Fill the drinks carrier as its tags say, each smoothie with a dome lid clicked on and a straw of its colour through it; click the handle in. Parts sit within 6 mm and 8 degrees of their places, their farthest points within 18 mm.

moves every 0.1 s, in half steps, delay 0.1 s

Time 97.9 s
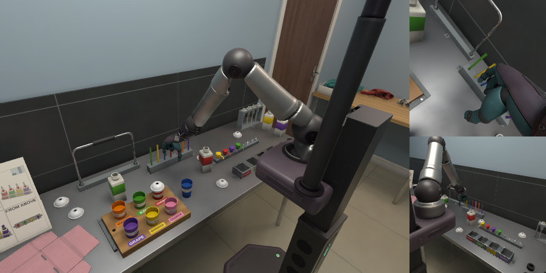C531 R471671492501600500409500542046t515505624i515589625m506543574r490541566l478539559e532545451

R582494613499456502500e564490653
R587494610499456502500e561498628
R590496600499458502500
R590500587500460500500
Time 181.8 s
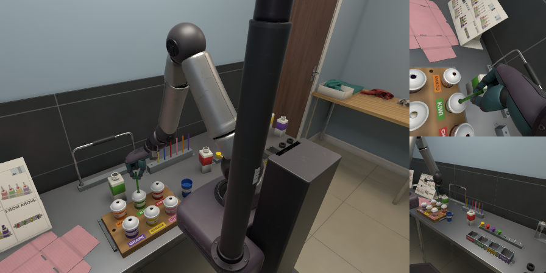C531 R440661431496600499400496500000t515538625i516556626m506546563r490543556l478542551e488529409

R504566498
R504548498
R503528500
R503512500
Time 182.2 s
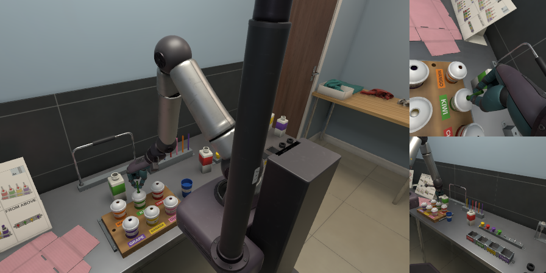C531 R440671431496600499400496500000t515538625i516556626m506546563r490543556l478542551e481536413

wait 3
Rt501507498i501493498
Rt500502499i500497499
Rt500499500i500501500
R503498500t500497500i500503500
Rt500495500i499505500
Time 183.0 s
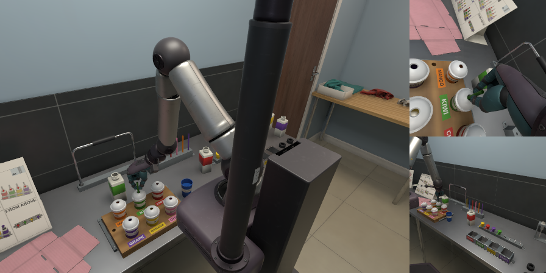C531 R440671431496600499400496500000t515537625i516557626m506546563r490543556l478542551e480536413

Rt500489500i499511499m500498504r500500503l501498502
R503498500t500492500i499508499m500497505r500499504l500499503
Rt500496500m500499505r500498507l501498506
Ri500501500m500500503
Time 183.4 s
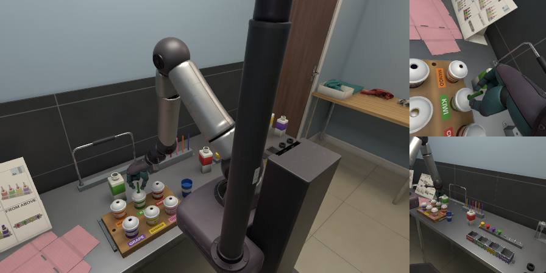C531 R440671431496600499400496500012t515527625i515566625m506543567r490542559l478540554e480536413

Ri500499500m500500502r500501503l500500503
Rm500500502r500500502l500500502
Rm500500502r500500502l500500502
R503496500m500500502
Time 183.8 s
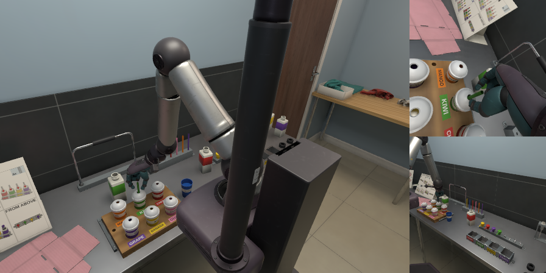C531 R440671431496600499400496500012t515528625i515566625m507543570r490541564l478540558e480536413

R503478500m500500502r500499501
R503458500m500500502
R503442502m500500502
R504436505m500500502
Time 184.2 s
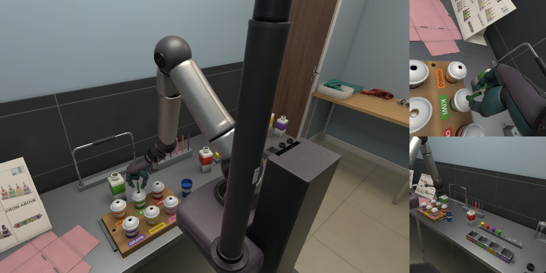C531 R440667431496600499400496500012t515528625i515566625m507543572r490540566l478539559e484532412

R506442522
R507450546500502500500m499501502
R511462581500508500500e523490510
R513470608498512499500
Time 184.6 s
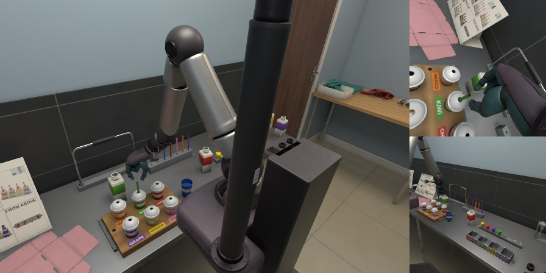C531 R441658435496600499400496500012t515528625i515566625m506543574r490540566l478539559e491527410

R514478629500516497500
R517484639500516497500
R517490645502518497500
R519494646502518497500
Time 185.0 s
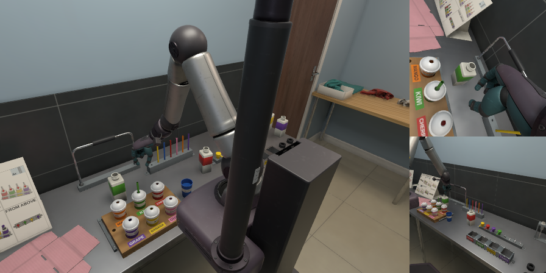C531 R443655456497600499400497509012t515528625i515566625m506544574r490540566l478539559e491530416

R518496647502518497500
R516498646501518498500
R516502643501518498500
R516508636501516498500
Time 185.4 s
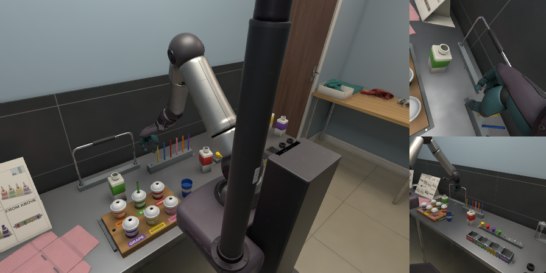C531 R445654480499600500402499519012t515528625i515566625m506544574r490540566l478539559e488537425

R513516621501512498500
R512524603501508498500
R509530570
R509532545
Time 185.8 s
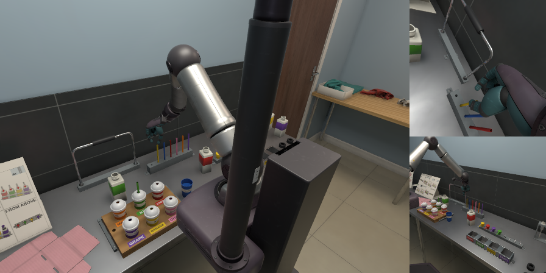C531 R447657499500600500403500525012t515528625i515566625m506544574r490540566l478539559e486547434

R504522521
hold
hold
hold
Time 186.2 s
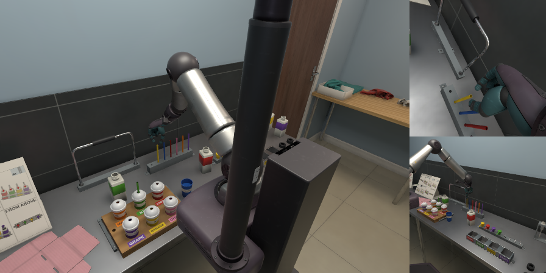C531 R448661504500600500403500526012t515528625i515566625m506544574r490540566l478539559e486550436

hold
R502516497
R502534497
R504550498
R503554500
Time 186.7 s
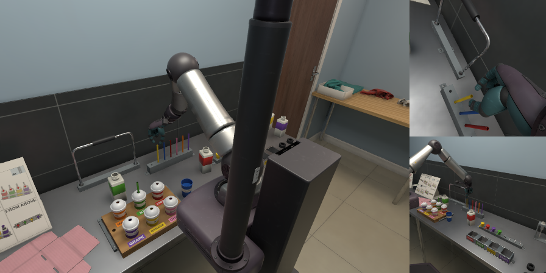C531 R448664503500600500403500526012t515528625i515566625m506544574r490540566l478539559e486552438

R501548498
R501538498
R501522498
hold
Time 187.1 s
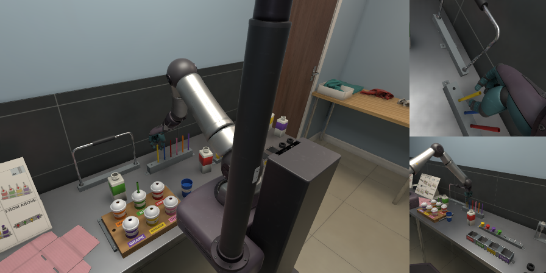C531 R448672504500600500403500526012t515528625i515566625m506544574r490540566l478539559e485556441

hold
hold
Rt500506500i500496500
hold
Rt500506500i500496500
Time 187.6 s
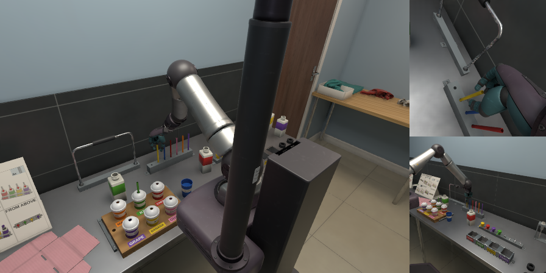C531 R448673504500600500403500526008t515530625i515564625m506544574r490540566l478539559e485557441

Rt500505500i500495500
Rt500505500
Rt500505500i501495500
Rt500505500i501495500
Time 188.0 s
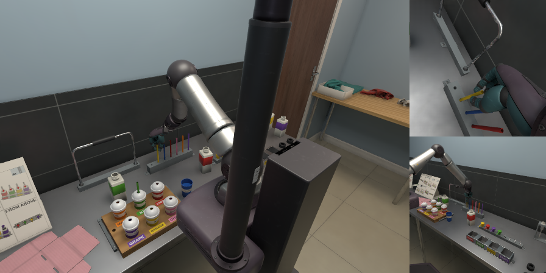C531 R448673504500600500403500526000t515537625i516559625m506544575r490540566l478539559e485557441

Rt500502499i500499499
Rt501506498i501495498m500500499
Rt501509496i501492497m501500497r500500497l501500497
R503496500
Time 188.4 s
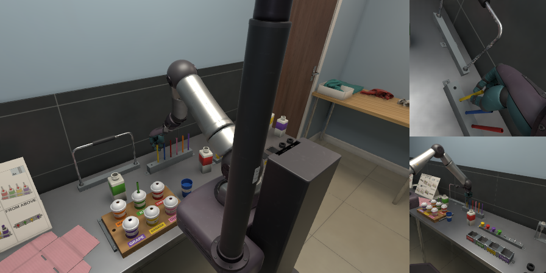C531 R448673504500600500403500526000t515539625i516558625m506544574r490540566l478539559e485557441

R503480500m500500497r500500497
R503458500m500500497r500500497l501500498
R501432498m500500497l500500498
R501416498t501508498m500500497r500500497l500500498
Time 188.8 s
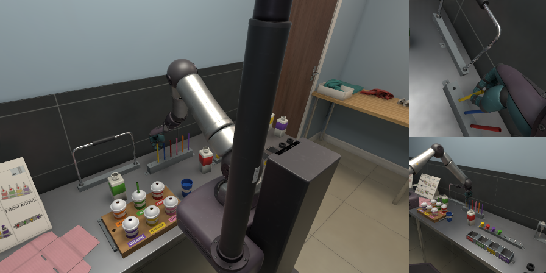C531 R448669504500600500403500526000t515539624i516557625m506544570r490540561l479540556e485553439

R500418493m500500497r500500497l500500498
R504430485
R507442465500496500500m500500497r500501498l500501498
R507448442500492500500
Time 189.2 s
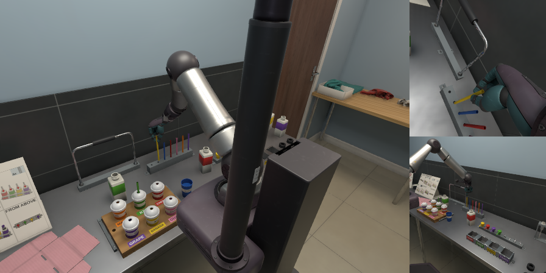C531 R448657503500600500403500526000t515539624i516557625m506544567r490540559l479540553e486546433

R512450413499484502500i501492497m500500497
R514452390499476502500m500500497r500501499l500501499
R518456372500470503500
R518462365500466503500e541436441
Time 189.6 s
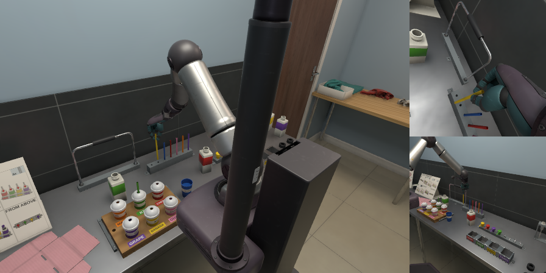C531 R450649489499600500401499517000t515539624i516557625m507544563r490541557l478541552e490535423

R518466362499464504500m500501500r499501499
R516468361498464503500
R518468362498464503500
R516468361499466502500
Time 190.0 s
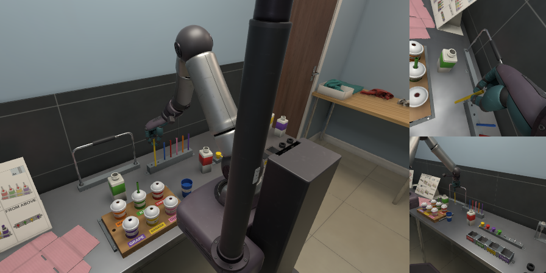C531 R452643467497600500400497497000t515539624i516557625m507545563r490542556l478541551e497525413

R519468361499466502500
R519468361499466502500
R519470361498464503500
R518472362498464503500
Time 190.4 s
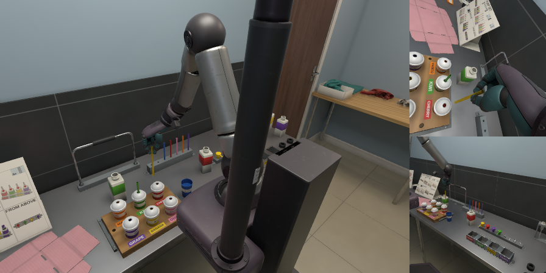C531 R454638444496600500402496478000t515539624i516557625m507545563r490542556l478541551e505518402

R518478365498468503500
R516484371499472502500
R516494384499480502500
R514506403
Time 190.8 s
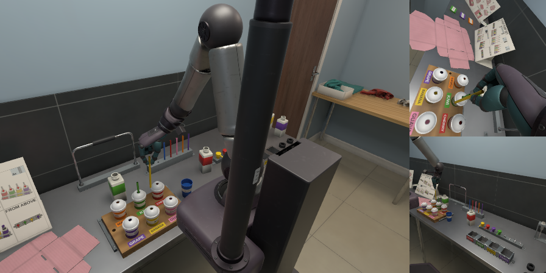C531 R456635422495600498408494461000t515539624i516557625m507545563r490542556l478541551e513514392

R511516433
R507522458
R505518481
R503512492
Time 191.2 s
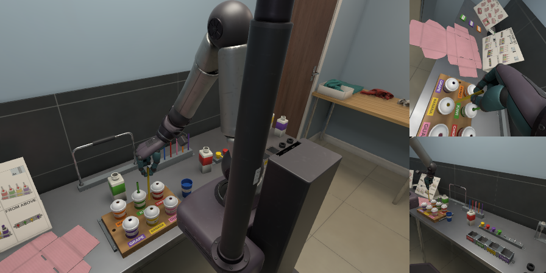C531 R458637411495600498409494458000t515539624i516557625m507545563r490542556l478541551e514513391

hold
hold
hold
R504510501501500498500
R507522500501500496500
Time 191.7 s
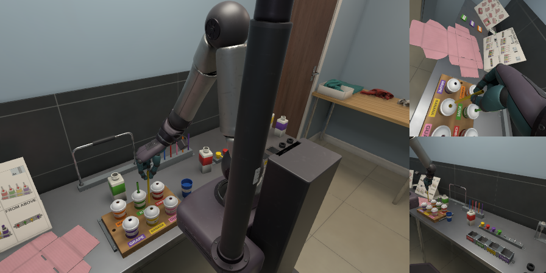C531 R458638410495600498409494458000t515539624i516557625m507545563r490542556l478541551e513514391

R506532499500500493500
R503538500
R500540500
R502542501501500498500
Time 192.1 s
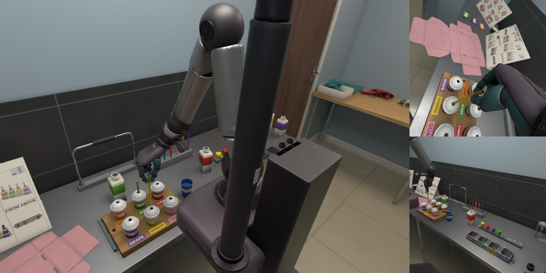C531 R458643410498600498409497458000t515539624i516557625m507545563r490542556l478541551e508516395

R503538500
R503532500
R504520498
R503510500
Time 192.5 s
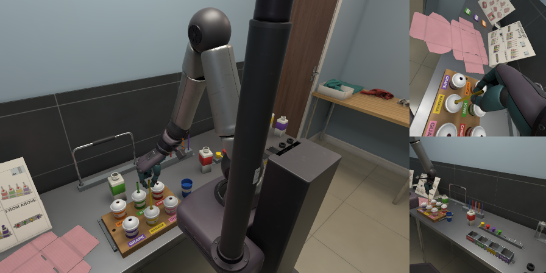C531 R458650410498600498409498458000t515539624i516557625m507545563r490542556l478541551e503518399

hold
hold
hold
R503518500
R503538500
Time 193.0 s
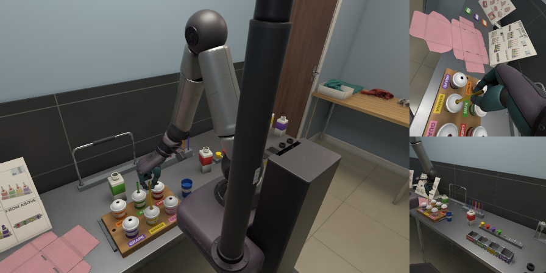C531 R458650410498600498409498458000t515539624i516557625m507545563r490542556l478541551e502519400

R503562500
R502576501
R503578500
R503574500
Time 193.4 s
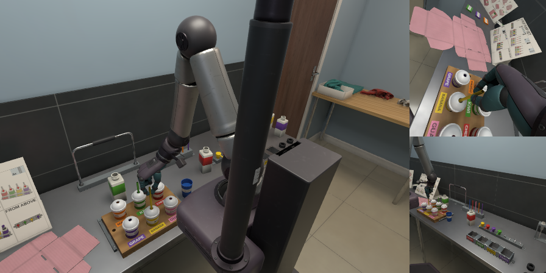C531 R458660410498600498409498458000t515539624i516557625m507545563r490542556l478541551e492526408

R503558500
R503544500
R503526500
hold
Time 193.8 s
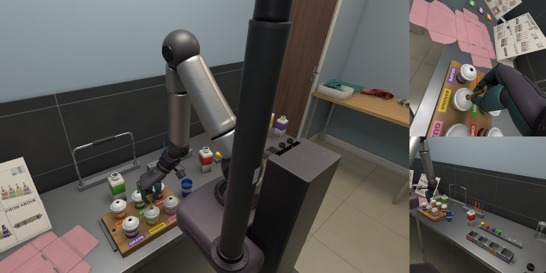C531 R458670410498600498409498458000t515539624i516557625m507545563r490542556l478541551e485533414

hold
hold
hold
hold
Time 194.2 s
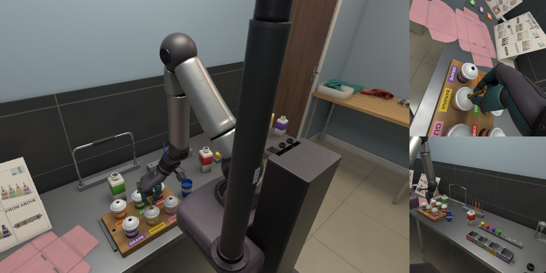C531 R458671410498600498409498458000t515539624i516557625m507545563r490542556l478541551e485533415

hold
hold
hold
hold
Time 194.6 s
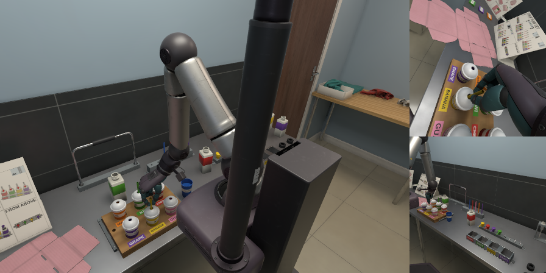C531 R458671410498600498409498458000t515539624i516557625m507545563r490542556l478541551e485533415

hold
Rt501505499i501496499
Rt500501500i500499500
Rt500498500i500502500
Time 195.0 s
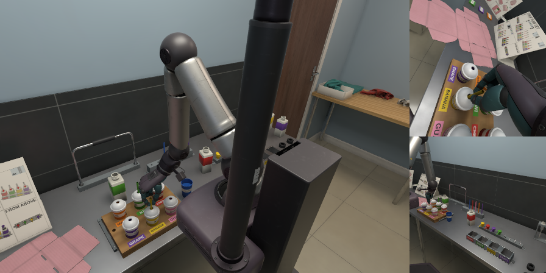C531 R458671410498600498409498458000t515539625i516557625m507545563r490542556l478541551e485533415

Rt500496500i499504500
Rt500490500i499508500m500500502r500499502l500500501
R503498500t500490500i499508500m500498504r500499504
Rt500493500i500504500m500498507l501498505
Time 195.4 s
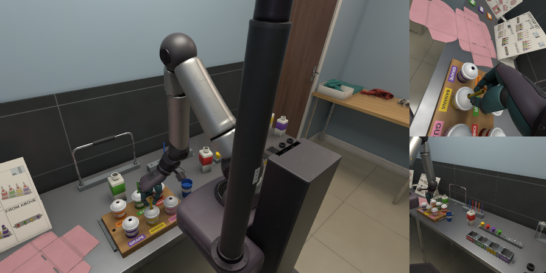C531 R458671411498600498409498458007t515532625i515563625m507545564r490541557l478541552e485533415

Rt500498500m500500505r500499506l500499503
Rm500501504
Rm499501503r500500504l501498503
R503490500r500500502l501499504
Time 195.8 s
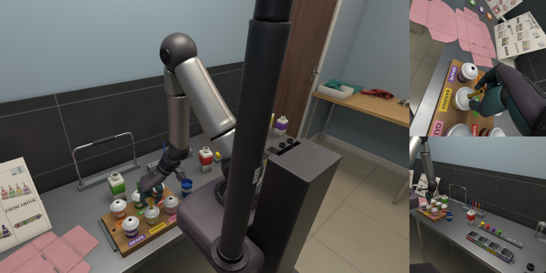C531 R458671410498600498409498458012t515528625i515566625m507544571r490540564l478540555e485533415

R503472500m500500502r500500502l501499503
R503452500
R504440501m500500502l500500501
R505438509
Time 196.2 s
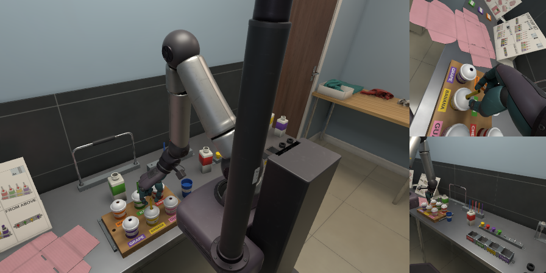C531 R458666411498600498409498458012t515528625i516566625m506544573r490540566l479539559e490528411

R509446527m500499501
R514456554500506500500
R521466584500512500500
R525474608498524499500
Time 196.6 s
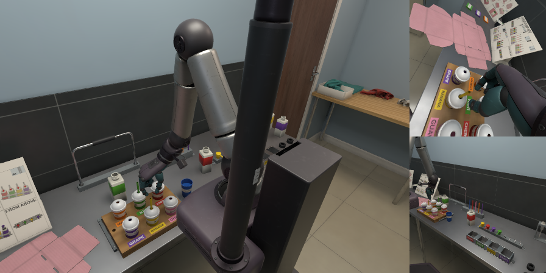C531 R459658416498600498409498459011t515528625i516566625m506543574r490540566l478539560e497523408

R531482627498534499500
R532488636500542500500
R534492640501548498500
R534496640501550498500
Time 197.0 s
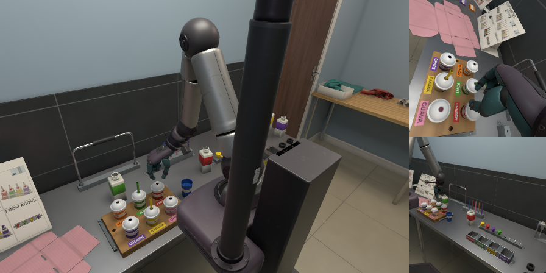C531 R464655436498600498403498477011t515528625i516566625m506543574r490540566l478539560e499524413

R534496640501550498500
R533498637501550498500
R532496638501550498500
R532498638501550498500
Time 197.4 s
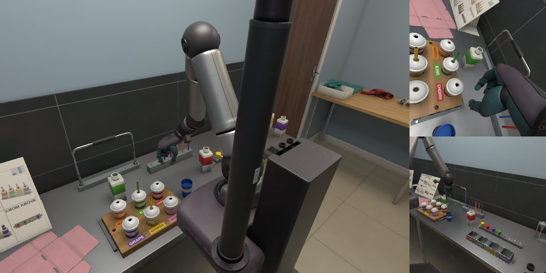C531 R469655459499600498400499505011t515528625i516566625m506543574r490540566l478539560e499528419

R532496638503550500500
R534498640503550500500
R532496638503550500500
R532498638501550498500
